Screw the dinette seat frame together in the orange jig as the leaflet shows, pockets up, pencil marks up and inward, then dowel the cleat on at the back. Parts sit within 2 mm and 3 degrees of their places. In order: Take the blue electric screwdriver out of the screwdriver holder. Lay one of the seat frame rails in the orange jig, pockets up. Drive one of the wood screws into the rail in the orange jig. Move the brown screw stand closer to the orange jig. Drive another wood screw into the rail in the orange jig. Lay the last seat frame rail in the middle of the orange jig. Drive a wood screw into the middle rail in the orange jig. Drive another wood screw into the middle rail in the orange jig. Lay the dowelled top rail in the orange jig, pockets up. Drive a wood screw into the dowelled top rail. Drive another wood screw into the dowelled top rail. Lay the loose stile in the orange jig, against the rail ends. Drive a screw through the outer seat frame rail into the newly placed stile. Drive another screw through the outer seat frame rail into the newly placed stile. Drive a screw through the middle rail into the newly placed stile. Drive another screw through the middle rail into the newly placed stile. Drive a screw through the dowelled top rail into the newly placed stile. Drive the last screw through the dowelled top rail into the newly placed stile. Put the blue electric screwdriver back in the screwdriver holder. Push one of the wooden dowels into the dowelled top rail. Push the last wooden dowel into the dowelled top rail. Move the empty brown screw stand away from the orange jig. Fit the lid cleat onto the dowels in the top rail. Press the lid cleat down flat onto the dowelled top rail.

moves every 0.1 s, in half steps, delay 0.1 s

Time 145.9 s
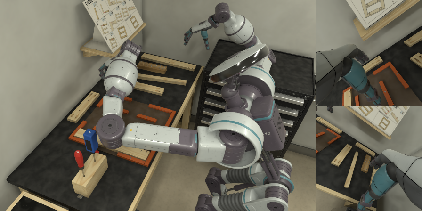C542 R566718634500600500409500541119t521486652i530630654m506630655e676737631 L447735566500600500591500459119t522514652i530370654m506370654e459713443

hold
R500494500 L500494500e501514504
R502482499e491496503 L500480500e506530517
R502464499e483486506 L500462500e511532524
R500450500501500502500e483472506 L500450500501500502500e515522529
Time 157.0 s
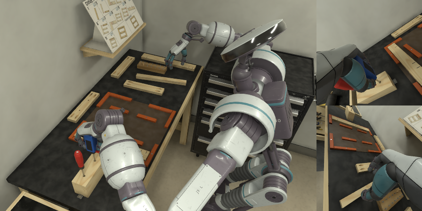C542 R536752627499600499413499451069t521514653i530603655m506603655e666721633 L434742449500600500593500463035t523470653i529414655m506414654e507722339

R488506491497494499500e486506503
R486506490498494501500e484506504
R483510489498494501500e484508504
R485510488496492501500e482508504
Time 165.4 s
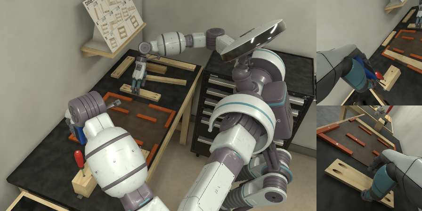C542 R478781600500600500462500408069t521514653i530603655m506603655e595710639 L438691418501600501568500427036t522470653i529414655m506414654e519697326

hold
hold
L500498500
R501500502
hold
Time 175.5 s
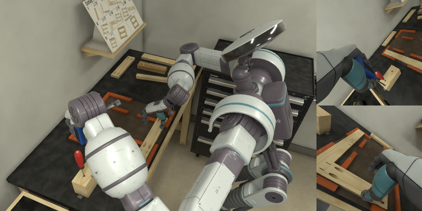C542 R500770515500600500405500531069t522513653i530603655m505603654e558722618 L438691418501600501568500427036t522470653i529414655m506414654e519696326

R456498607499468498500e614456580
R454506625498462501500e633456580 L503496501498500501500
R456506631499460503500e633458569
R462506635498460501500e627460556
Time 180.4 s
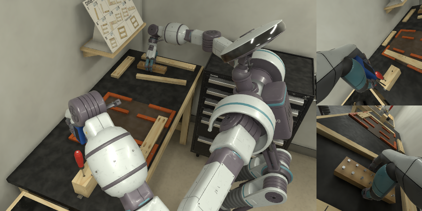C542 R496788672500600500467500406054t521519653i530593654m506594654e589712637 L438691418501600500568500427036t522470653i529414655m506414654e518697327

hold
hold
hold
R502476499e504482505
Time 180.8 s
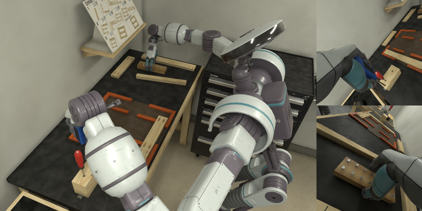C542 R496788672500600500467500406054t522519653i530593655m506594654e589712637 L438691418501600500568500427036t522470653i529414655m506414654e518697327

R502448499
R502420499
R503414497
R503426486500502500500
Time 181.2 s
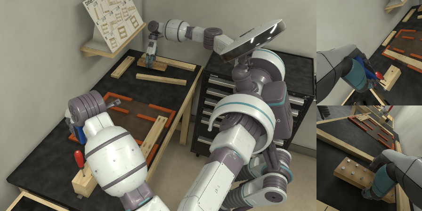C542 R496774672500600501467500406054t521519653i530593655m506594654e592706639 L438691418501600500568500427036t522470653i529414655m506414654e519696326

R504450471500508500500
R509480443500518500500e574490518
R514496416498524501500e596490518 Le501500497
R521506388498526501500e606492517
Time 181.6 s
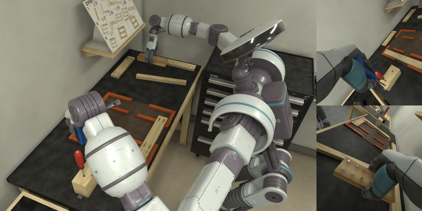C542 R497768664500600502459502409054t521519653i530593655m506594654e606703642 L438691418501600500568500427036t522470653i529414655m506414654e519696326

R521508371498524501500e600494511
R516504362e576498504
R512498362e547498502
R507494361496492501500e528498501
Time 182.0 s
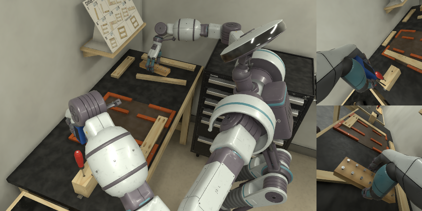C542 R501769638500600502448502415054t521519653i530593655m506594654e621702644 L438691418501600500568500427036t522470653i529414655m506414654e519696326

R506490364496482501500e504498501
R504488375496476501500e489500500
R503494390498474501500t504537491e474504499
R500510419497478499500
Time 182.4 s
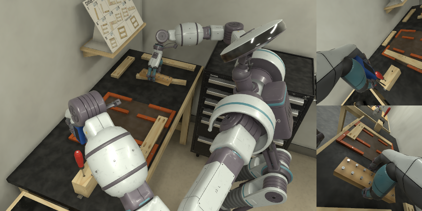C542 R503767608499600501461501408054t521519653i530593655m506594654e620702644 L438691418501600500568500427036t522470653i529414655m506414654e519696326

R498528448497486499500
R498552477
R502568493498498501500
R502566499
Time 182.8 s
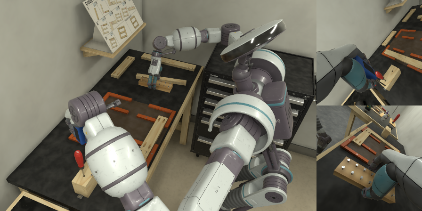C542 R503775601500600501467501406054t522519653i530593655m506594655e617706643 L438691418501600500568500427036t522470653i529414655m506414654e519696326

R500550500e493512498
R500526500
hold
hold
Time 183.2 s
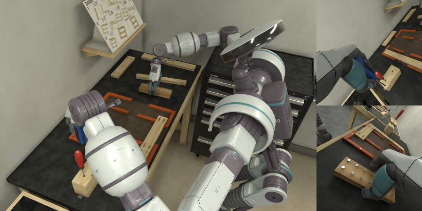C542 R503785601499600500467500406054t522519653i530593655m506594655e616708643 L438691418501600500568500427036t522470653i529414655m506414654e518696327

hold
R500498500
hold
R500502500
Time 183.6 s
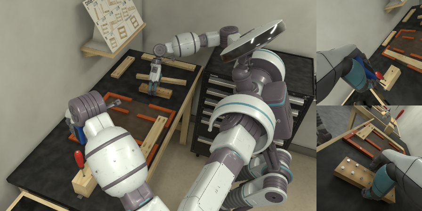C542 R503784601499600500467500406054t522519653i530593655m506594655e616708643 L438691418501600500568500427036t522470653i529414655m506414654e518696327

R500508500
R502512499
R502512499
R500508500
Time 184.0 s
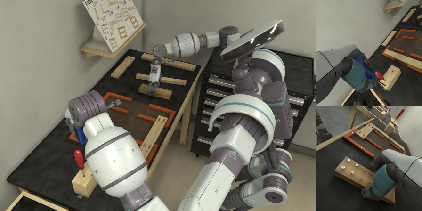C542 R503787601499600500467500406054t522519653i530593655m506594655e616709643 L438691418501600500568500427036t522470653i529414655m506414654e518696327

hold
hold
hold
R500502500t502519497i499488498m500493498 L518484508500504500500
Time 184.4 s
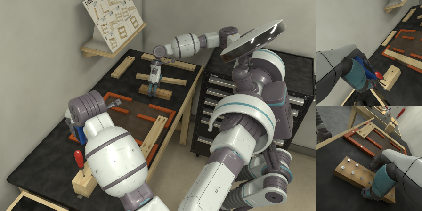C542 R503787601499600500467500406054t522519653i530593655m506594654e616709643 L438691418501600500568500427036t522470653i529414655m506414654e518696327

Rt499500500i500499500m500499500 L540470517500508500500
Rt500499500i500501500m500501500 L565452532500512500500
L583444540500514500500
Rt500501500i500501500m500501500 L591444546500516500500
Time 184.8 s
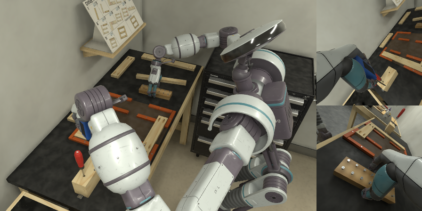C542 R503787601499600500467500406058t522517653i530595655m506595655e616709643 L450683424500600500562500422036t522470653i529414655m506414654e515698329

R501498502t500500499i500501500m500501500 L595450544499518498500
R500476500t500496500i500505500m500505500 L597460546499518498500
R500450500t500494500i500509500m500510500 L602468548501520497500
R502426499t500494500i500509499 L602476548501522497500
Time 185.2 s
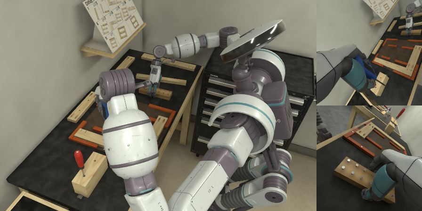C542 R502784601499600500467500406063t522515653i530598655m506598655e617708643 L467675433500600500553500415036t522470653i529414655m506414654e507699335

R503418501t500497500i499505500m500505500e506468504 L597482544499520498500
R503428514500504500500 L576490534499516498500
R505448532498510501500t500501500m500499500 L551494524501512497500
R510470564496520499500 L524496513
